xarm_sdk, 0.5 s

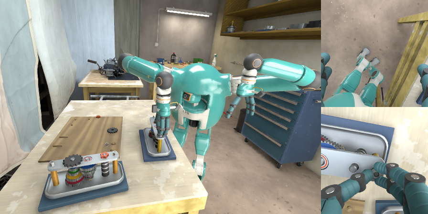R 533 -100 128, 1 0 -100, 74 67 1, 0, tips 0 -10 145, 12 7 147, -12 7 146. L 359 231 218, 0 0 -100, 69 -73 0, 126, tips 0 75 145, 12 -74 147, -12 -74 147. Base. Camera 1170 75 503, -90 -26 -36, -30 95 7
right.set_servo_cartesian([533.2, -99.5, 128.5, 179.3, 0.3, 131.9])
right.set_gripper_position(0)
right.move_thumb(0.0, -10.0, 145.0)
right.move_index(11.5, 7.0, 146.8)
right.move_middle(-11.5, 7.1, 146.2)
left.set_servo_cartesian([358.6, 230.8, 218.3, -179.9, -0.2, 43.4])
left.set_gripper_position(850)
left.move_thumb(0.0, 75.1, 145.4)
left.move_index(11.5, -74.1, 146.5)
left.move_middle(-11.5, -74.1, 146.5)
base.move(0.0, 0.0, 0.0)

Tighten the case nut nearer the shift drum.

right.set_servo_cartesian([532.1, -97.2, 128.0, 179.7, -0.1, 71.1])
right.move_thumb(0.0, 0.8, 140.0)
right.move_index(11.5, -4.0, 141.8)
right.move_middle(-11.5, -0.9, 142.1)
left.set_servo_cartesian([358.3, 230.7, 217.5, -179.8, -0.2, 43.3])
